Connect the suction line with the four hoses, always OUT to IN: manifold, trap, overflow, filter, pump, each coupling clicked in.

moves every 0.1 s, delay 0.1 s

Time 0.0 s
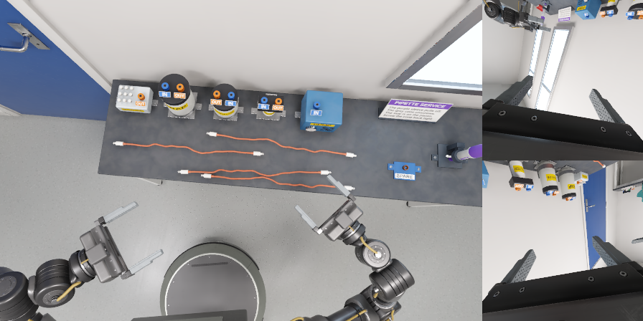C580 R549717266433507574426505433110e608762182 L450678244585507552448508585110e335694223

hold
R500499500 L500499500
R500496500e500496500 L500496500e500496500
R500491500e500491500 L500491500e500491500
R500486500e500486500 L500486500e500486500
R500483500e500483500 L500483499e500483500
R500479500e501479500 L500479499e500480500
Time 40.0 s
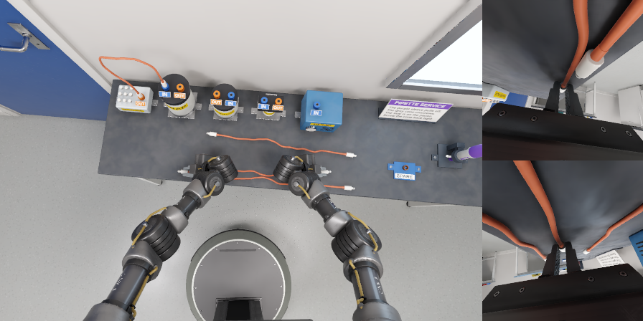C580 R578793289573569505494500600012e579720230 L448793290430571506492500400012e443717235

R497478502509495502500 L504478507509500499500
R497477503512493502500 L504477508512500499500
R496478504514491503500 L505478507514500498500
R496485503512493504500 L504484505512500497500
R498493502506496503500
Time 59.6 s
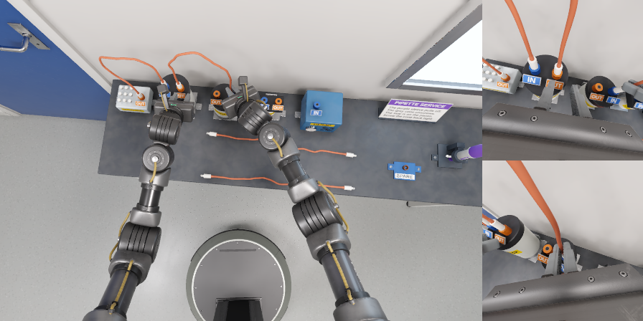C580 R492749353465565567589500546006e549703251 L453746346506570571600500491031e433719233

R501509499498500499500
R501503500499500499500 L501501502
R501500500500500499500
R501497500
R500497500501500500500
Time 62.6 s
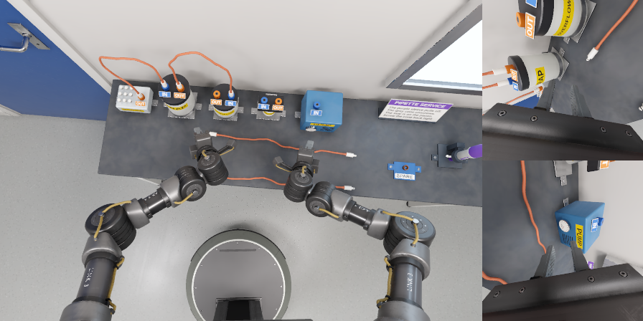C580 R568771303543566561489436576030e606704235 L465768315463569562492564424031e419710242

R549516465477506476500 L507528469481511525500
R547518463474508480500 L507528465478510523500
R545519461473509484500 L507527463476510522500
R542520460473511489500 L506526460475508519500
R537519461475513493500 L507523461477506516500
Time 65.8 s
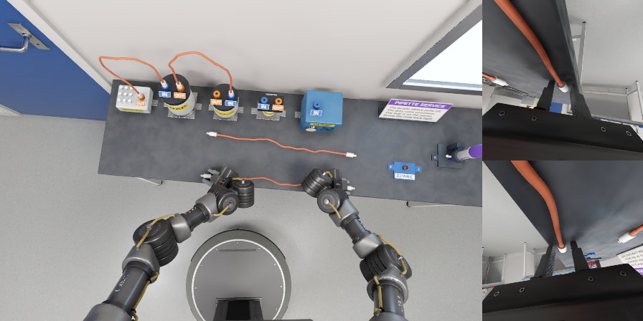C580 R599794275569572499501500600030e598723214 L469794286439571535450500413031e444719232

hold
hold
L501500499
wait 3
R500500500500500500470
hold
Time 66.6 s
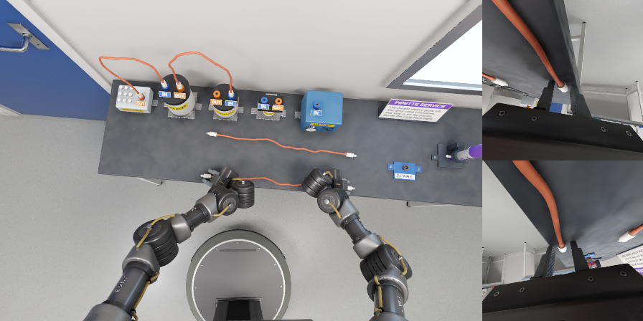C580 R599794275569572499501500600030e598723214 L469794286439571535450500413031e444719232

hold
hold
hold
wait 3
L500500500500500500470
hold
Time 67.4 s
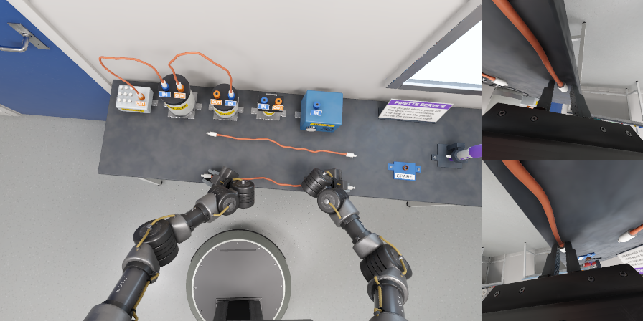C580 R599794275569572499501500600013e598723214 L469794286439571535450500413031e444719232

hold
hold
hold
hold
R500496500 L500497500
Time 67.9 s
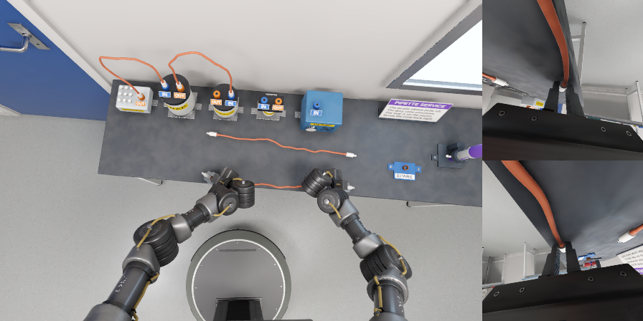C580 R599794275569572499501500600013e598723214 L469794286439571535450500413014e444719232

R499490500501500500500 L501490500501501499500
R497483501504500500500 L503483502504503498500
R496478502509500500500 L504478503507505495500
R496476502512500501500 L505477503510507493500
R497478502514500502500 L505479503511508491500
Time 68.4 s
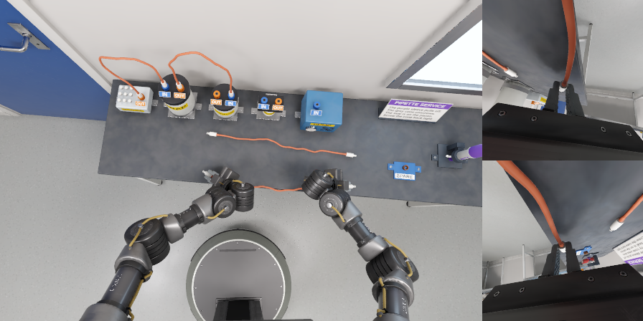C580 R598785276569572507501489599013e604721212 L471785287446571545445511417014e434719233

R497485502511501502500 L505485501509507492500
R499493502506501501500 L503492501
L501498501
hold
hold
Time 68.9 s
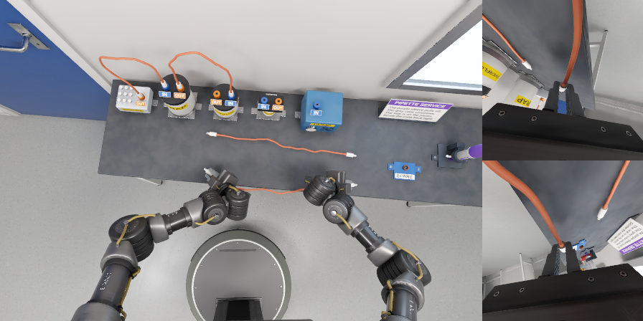C580 R597781276567573514502479598013e608719211 L472782288454571554441522422014e428717235

L500500499
hold
L499500499
hold
hold
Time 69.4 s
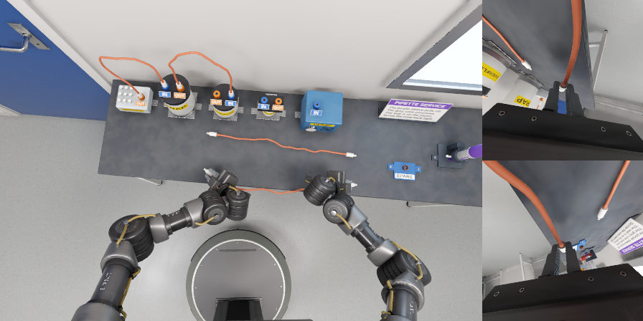C580 R597781276567573514502479598013e608719211 L472782287454571554441522422014e428717235

hold
hold
R491494510506495501500 L491497507504500494500
R481488522513491503500 L482493515508499487500
R470483533520488507500 L471489521511497480500
R461482538522488511500 L467486524511495476500
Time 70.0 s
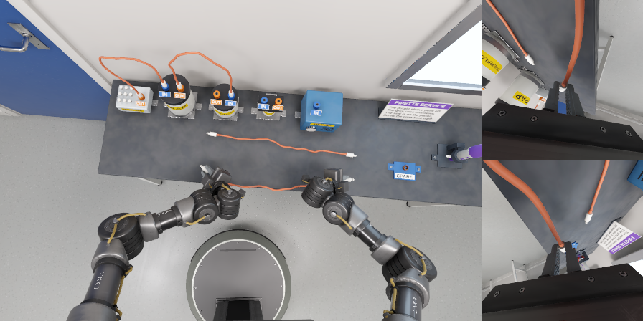C580 R590777284562571533493463593013e611714217 L466779292465572560448538424014e416714237

R455481539523488516500 L465482523511492473500
R451481538522489521500 L466479522510489472500
R449482535519491525500 L469478519508487471500
R447484533516493527500 L472477516506486471500
R444485529512496528500 L475476513505484472500
